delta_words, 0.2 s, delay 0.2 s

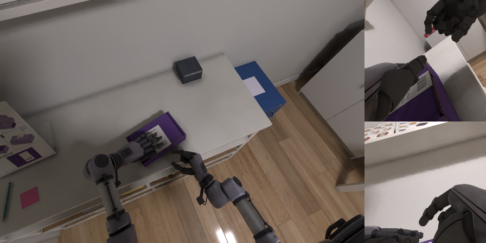R -30 723 165, -89 31 33, 8 -62 78, 21, tips 15 24 125, 23 77 126, 5 42 72, -11 40 65, -27 38 58. L -164 787 196, 28 94 21, -75 35 -56, 28, tips 56 -104 74, 30 -141 100, 5 -153 102, -20 -147 95, -44 -122 85. Base. Camera 1662, 0 91 42, 100 0 0

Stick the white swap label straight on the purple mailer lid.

R right 11 up 9 near 17 tipaway 0 open 29t501477500i501516500m500501502r500500501l500500502 L left 56 up 34 near 43 tipaway 0 open 1t500500500i500498496m500500499r500500500l500500500 B500500500
